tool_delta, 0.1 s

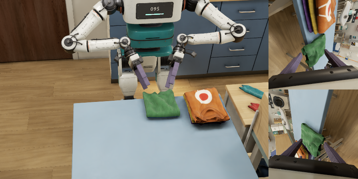R 84 1158 1357, 45 59 -67, -7 77 63, 98. L 211 1158 1372, -28 59 -75, 7 -77 -63, 101. Base. Camera 2037, 1 66 75, 100 -2 0

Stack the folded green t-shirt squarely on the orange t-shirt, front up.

R501508498512499495500 L500491499488498504497 B500500500
